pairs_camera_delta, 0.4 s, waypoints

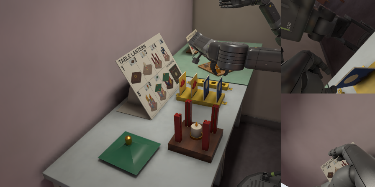R 494 -507 1277, -62 41 -67, -78 -27 56, 96, tips 15 -12 123, 21 106 124, 4 106 125, -13 107 122, -28 104 102. L 414 -105 1224, 29 59 75, -87 -17 47, 16, tips 15 -25 124, 15 -68 125, 6 -44 74, -10 -40 66, -21 -39 59. Base. Camera 725, -9 -87 -49

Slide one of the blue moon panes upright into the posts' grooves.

R: position x=+0 y=+0 z=+0 rotation rx=+0.1 ry=+0.0 rz=+0.0 | L: position x=+4 y=+40 z=+23 rotation rx=+0.0 ry=+0.0 rz=+0.0 grip=-13 thumb thumb_x=+1 thumb_y=-7 thumb_z=-1 index index_x=+1 index_y=+8 index_z=-1 middle middle_x=+0 middle_y=+0 middle_z=+0 ring ring_x=+0 ring_y=+0 ring_z=+0 little little_x=+0 little_y=+0 little_z=+0 | base forward=+0 left=+0 turn_left=+0.0
